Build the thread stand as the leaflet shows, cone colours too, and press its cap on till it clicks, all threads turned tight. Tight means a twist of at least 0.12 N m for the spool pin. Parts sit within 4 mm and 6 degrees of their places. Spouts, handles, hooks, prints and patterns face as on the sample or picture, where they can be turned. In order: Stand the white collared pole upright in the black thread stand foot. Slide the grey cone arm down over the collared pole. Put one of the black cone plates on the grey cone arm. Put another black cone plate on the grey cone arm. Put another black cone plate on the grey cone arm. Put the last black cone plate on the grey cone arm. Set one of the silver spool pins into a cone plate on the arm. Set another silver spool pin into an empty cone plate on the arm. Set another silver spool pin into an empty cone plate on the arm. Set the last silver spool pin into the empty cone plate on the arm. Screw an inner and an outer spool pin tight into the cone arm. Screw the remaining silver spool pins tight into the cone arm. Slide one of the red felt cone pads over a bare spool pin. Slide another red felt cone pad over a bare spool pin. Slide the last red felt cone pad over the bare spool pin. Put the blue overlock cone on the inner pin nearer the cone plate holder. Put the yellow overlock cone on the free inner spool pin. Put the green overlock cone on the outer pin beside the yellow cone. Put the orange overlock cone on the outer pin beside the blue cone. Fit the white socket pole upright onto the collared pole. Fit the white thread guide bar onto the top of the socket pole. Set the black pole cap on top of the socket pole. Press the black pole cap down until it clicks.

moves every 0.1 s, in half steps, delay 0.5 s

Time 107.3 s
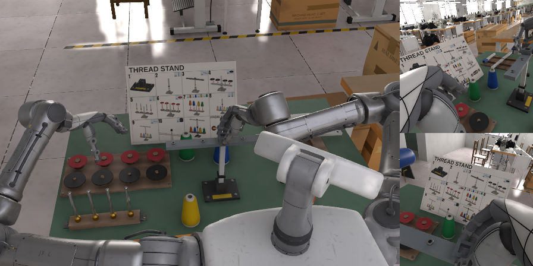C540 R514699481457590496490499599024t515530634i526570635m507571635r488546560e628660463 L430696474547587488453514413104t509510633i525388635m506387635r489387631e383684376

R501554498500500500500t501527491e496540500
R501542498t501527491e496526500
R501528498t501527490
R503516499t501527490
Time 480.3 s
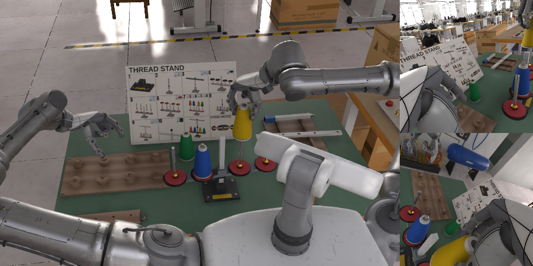C540 R528676482500600501422500562035t514525634i526576635m507576635r489547560e636636453 L431696474547587489453514413047t512492634i516406636m507453580r489457572e386647372

R501500498t501520495
R501516498t501520495
R501534498t501520495
R501552498503500499500t501520495
R503566499t501520495
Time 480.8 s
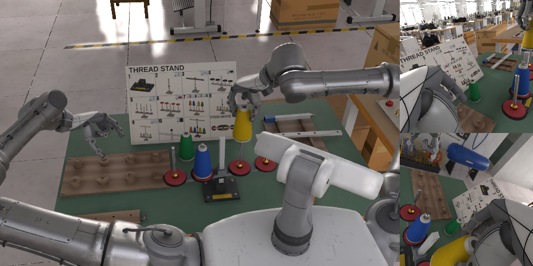C540 R528676482500600501422500562035t514525634i526576635m507576635r489547560e636636453 L431696474547587489453514413047t512492634i516406636m507453580r489457572e386647372

R504572498t500520495
R502572497t500520495
R503564499t500520495e501538510
R503556499t500520495
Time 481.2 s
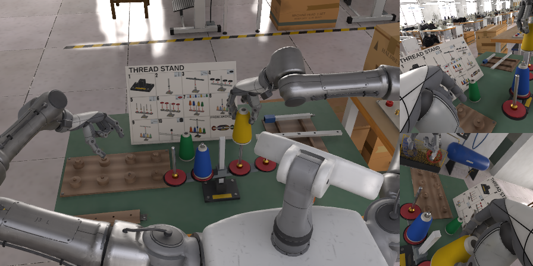C540 R528681482501600501422500562035t514525634i526576636m507576635r489547560e636640454 L431696474547587489453514413047t512492634i516406636m507453580r489457572e386647372

R502546497t500514497i499492498m500493498
R502536497t500516497i499491498m500492498
R503522499t500518496i499490497m500491497
R503514499t500520495i499489497m500490497
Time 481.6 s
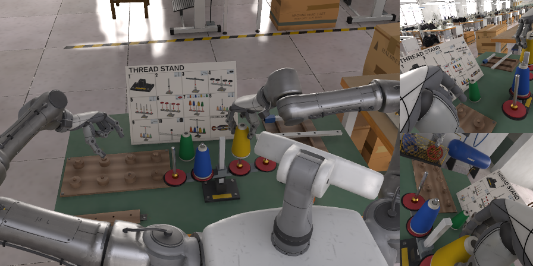C540 R528697483501600502422499562035t514525634i525576636m507576635r489547560e637649457 L431696474547587489453514413047t512492634i516406636m507453580r489457572e386647372

R501508498t500521495m500491497
R501506498t500521495
R503504499t500521495
Rt500521495
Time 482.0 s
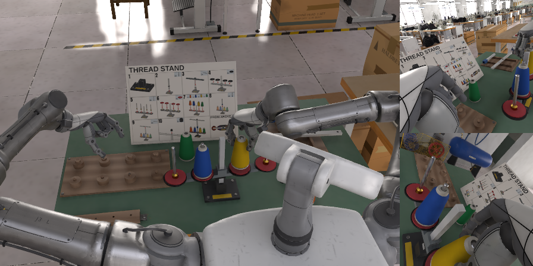C540 R528707483501600502422499562035t514524634i526576636m507576635r489547560e637655458 L431696474547587489453514413047t512492634i516406636m507453580r489457572e386647372

Rt500521495
Rt500521495
Rt500521495
Rt500521495
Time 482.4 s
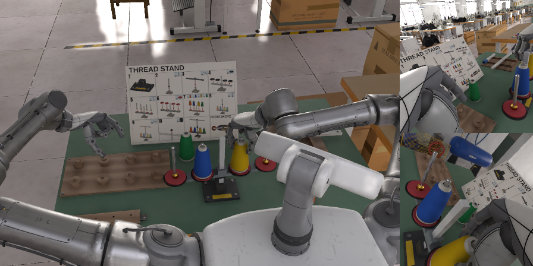C540 R528709483501600502422499562035t514524634i526575635m507576635r489547560e637656458 L431696474547587489453514413047t512492634i516406636m507453580r489457572e386647372

Rt500516497i499492499m500493498
Rt500505499i499497499m500498499
Rt500499500i500501500m500501500
hold
R501496498i500501500m500501500
R502482497t500499500
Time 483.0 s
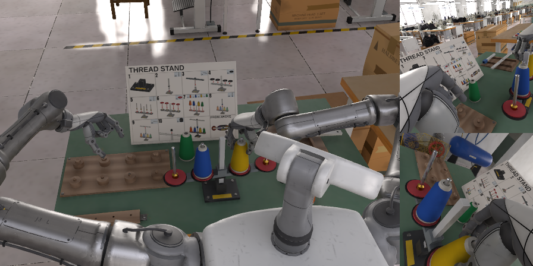C540 R528709483501600502422499562035t514524634i526575635m507576635r489547560e637656458 L431696474547587489453514413047t512492634i516406636m507453580r489457572e386647372

R502464497t500497500i500503500m500503500
R502442497t499494500i500506500m500506500r500499503
R496432502t499492500i500509500m500509500r500499505
R476436527497494501500t499493500i500509500m500508500r500499506
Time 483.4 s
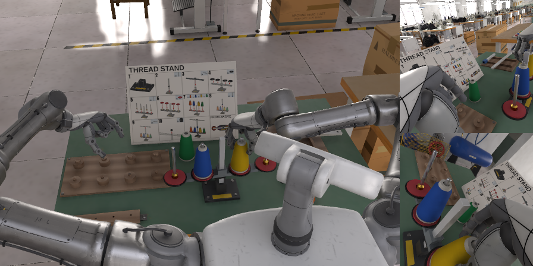C540 R528709483501600502422499562039t514522634i526577635m507578635r489547560e637656458 L431696474547587489453514413047t512492634i516406636m507453580r489457572e386647372

R455454557496486500500r500499506e446472519
R438486577494480499500r500499505
R430516583496478500500r500498504
R425536583497478501500
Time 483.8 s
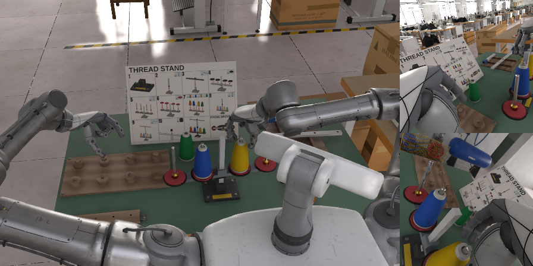C540 R527698483501600502422499562050t513517634i526583636m507584635r489546563e636650457 L431696474547587489453514413047t512492634i516406636m507453580r489457572e386647372

R425544580497478501500
R422550574500478500500
R420554568503478502500
R422558562505478503500
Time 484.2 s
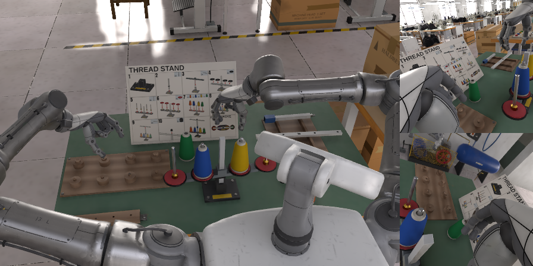C540 R514694498502600498414503551060t512513634i526589636m507588635r489544570e622648463 L430696474547587489453514413047t512492634i516406636m507453580r489457572e386647372

R429564555507480504500
R444568541507484504500
R464568527505490503500
R484560511e465536495
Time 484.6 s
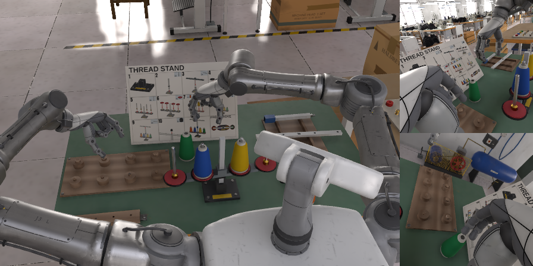C540 R497705514502600496407504536060t512513634i526589636m507588635r489543571e599657469 L431696474547588489453514413047t512492634i516406636m507453580r489457572e386647372

R496548502
R503524499
R502510497
hold
